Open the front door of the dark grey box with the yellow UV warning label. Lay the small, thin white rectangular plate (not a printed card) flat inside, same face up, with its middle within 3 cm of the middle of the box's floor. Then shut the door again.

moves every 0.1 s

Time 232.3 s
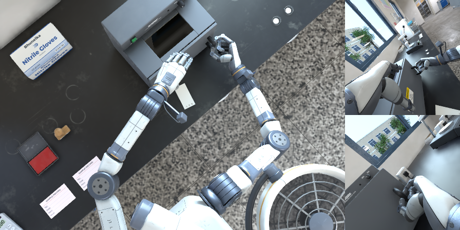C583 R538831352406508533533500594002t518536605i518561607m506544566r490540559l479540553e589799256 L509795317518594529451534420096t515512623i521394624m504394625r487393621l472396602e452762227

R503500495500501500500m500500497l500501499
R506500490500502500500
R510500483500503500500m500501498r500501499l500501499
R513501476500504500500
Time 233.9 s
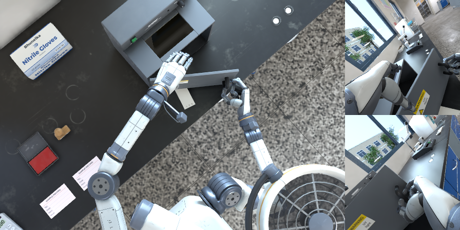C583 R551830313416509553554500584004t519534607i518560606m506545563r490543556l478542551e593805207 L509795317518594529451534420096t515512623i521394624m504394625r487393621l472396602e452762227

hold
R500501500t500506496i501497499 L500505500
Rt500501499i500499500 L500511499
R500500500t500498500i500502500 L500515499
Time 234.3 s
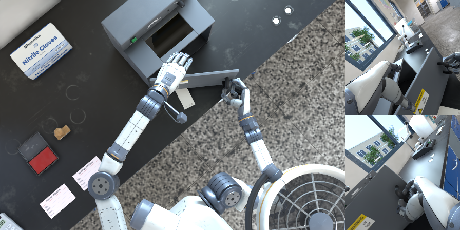C583 R551830313416509553553500585004t519533607i519560605m506545563r490543556l478542551e593805207 L509797317518594529451534420096t515512623i521394624m504394625r487393621l472396602e452763227

R501500499t500496500i499504500 L500517499
R507499496t499492500i499508501m500500502r500499501l500499501 L500518499
R514499492t498481503i497520506m500499506r500499502l501497503 L500517498
R520499492t496485504i497517507m500498507r500498506l500499504 L500517498
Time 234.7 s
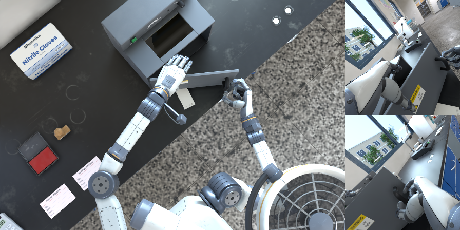C583 R554830311416509553553500585019t518523608i517570608m506544565r490542557l478541552e595802206 L509804316518594529451534420096t515512623i521394624m504394625r487393621l472396602e451767227

R524499494500499500500t497489504m500499507r500499504l501498504 L500518498
R528498502500497500500m500500505r500498504l501499505 L500517499
R530498509500496500500i500501500m500501504r500498503e514481520 L500516499
R529498512501496500500t500499500i500501500r500499503l500500504e509488520 L500512499
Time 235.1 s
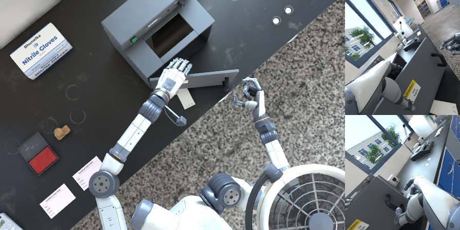C583 R565830311414509550550500587035t515512612i515581613m506543573r490539563l479539557e601793210 L509812315518594529451534420096t515512623i521394624m504394625r487393621l472396602e451771226

R527499511501496500500m500500501l500500502e506493517 L499509499
R521499509500497500500r500501502e504496514 L498505495
R514499506499498501500e502498509 L499501491
R507499503 L502499487e489504495
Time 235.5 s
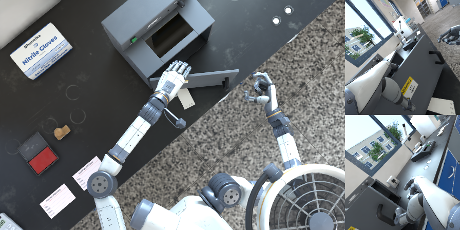C583 R575829315411509546546500589036t515512612i515582613m506544574r490540565l478539559e603791217 L509814313518594529451534420096t515512623i521394624m504394625r487393621l472396602e449772226

R502500501500500500500 L504499483
L505499479
L505500476e485508492
L503500474e484514490
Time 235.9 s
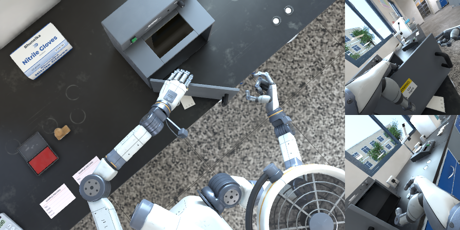C583 R575829315411509546546500589036t515512612i515582613m506544574r490540565l478539559e603791217 L511814304518594529451534420096t515512623i521394624m504394625r487393621l472396602e443775223

L501500473500500500500i500501500
L498499473
R499500501501499499500 L497500473500500500500
R491501508503496497500e496508507 L494500474i500499500
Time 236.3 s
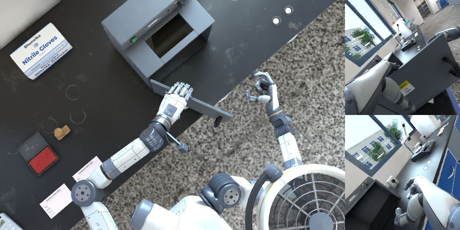C583 R575829315411509545545500589036t515512612i515582613m506544574r490540565l478539559e603791217 L511814292518594530451535420096t515512623i521395624m504394625r487393621l472396602e435779218

R480501517506493494500e494513517 L493501475
R469501526509489490500e494513532 L492501479
R460502532512485487500 L492501481
R455502533514482485500 L492500485
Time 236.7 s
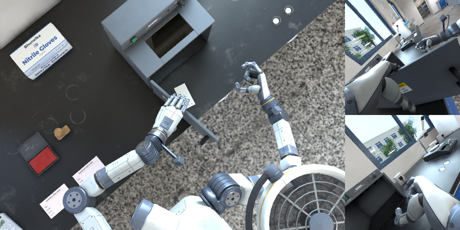C583 R562830325406516532529482594036t515512612i515582613m506544574r490540565l478539559e600797230 L507814282518594529451535420096t515512623i521394624m504394625r487393621l472396602e429781212

R454503530516479482500 L492500487
R458504521518478480500 L493500488500500500500
R464505512519477480500 L493500490
R468506504519477480500 L494500492
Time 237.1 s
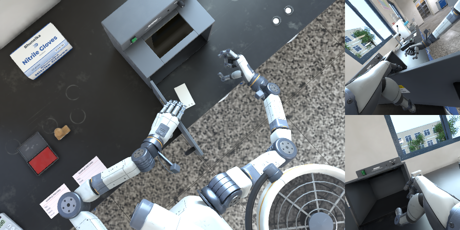C583 R544833333407537507489455589036t515512612i515582613m506544574r490540565l478539559e592798252 L504814277518594530451535420096t515512623i521394624m504394625r487393621l472396602e425782208

R471506499519477480500 L494500493
R474506493519476480500 L495500494
R477507489519477480500 L496500496
R479508485519477480500 L498500497
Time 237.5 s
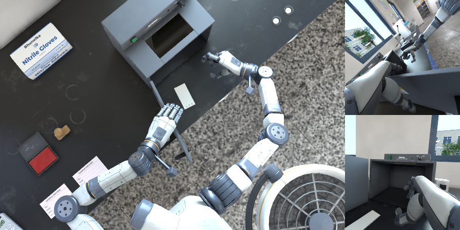C583 R533837330423563491446443561036t515512612i515582613m506544574r490540565l478539559e586795263 L502814275518594529451535420096t515512623i521394624m504394625r487393621l472396602e423782206

R479508482519476479500 L499500498
R480508481519476480500 L499500499
R480508480519476480500
R480508478519477480500
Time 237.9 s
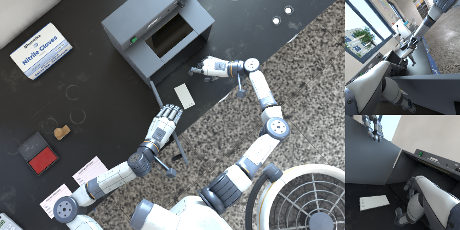C583 R525842322450586489414453519036t515512612i515582613m506544574r490540565l478539559e586788267 L502814274518594529451534420096t515512623i521394624m504394625r487393621l472396602e422782206

R481509477519477480500
R481510477519476480500
R481509478518477481500
R483509479516479482500
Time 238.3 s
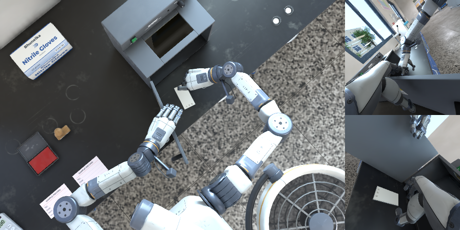C583 R518846312479598502405481476036t515512612i515582613m506544574r490540565l478539559e587782270 L502814274518594529451534420096t515512623i521394624m504394625r487393621l472396602e422782206

R486508482514482485500
R490506488510487490500
R494504493507492494500
R498501497503497497500
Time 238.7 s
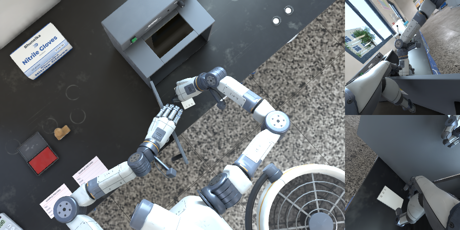C583 R514849307494599516410502456036t515512612i515582613m506544574r490540565l478539559e585782271 L502814274518594529451534420096t515512623i521394624m504394625r487393621l472396602e422782206

hold
R500500500
hold
R500501500
R501505499497500499500
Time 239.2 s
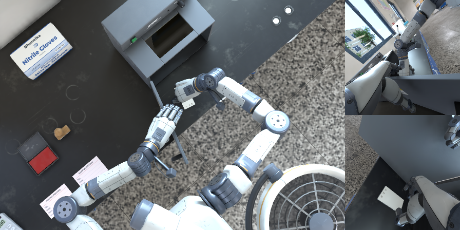C583 R514849306495599516411503455036t515512612i515582613m506544574r490540565l478539559e585782272 L502814274518594529451534420096t515512623i521394624m504394625r487393621l472396602e422782206

R502510499493500498500
R502515499490500497500
R502518498489500497500
R502518497492500497500
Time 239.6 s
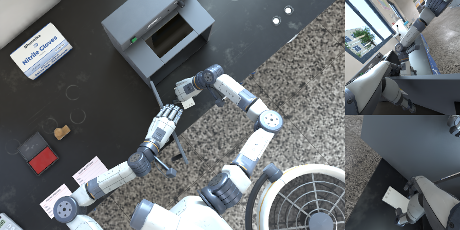C583 R515855305498600504411500455036t515512612i515582613m506544574r490540565l478539559e580789273 L502814274518594529451534420096t515512623i521394624m504394625r487393621l472396602e422782206

R501514498496500498500
R500508499
hold
hold
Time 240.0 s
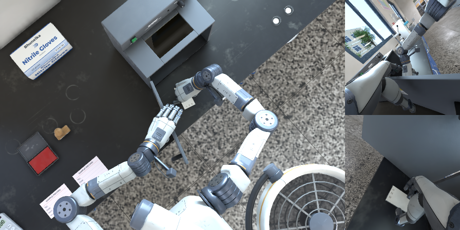C583 R516859305500600500411500455036t515512612i515582613m506544574r490540565l478539559e578791273 L502814274518594529451534420096t515512623i521394624m504394625r487393621l472396602e422782206

hold
R501501501
R500503501
R500505500
R500505500
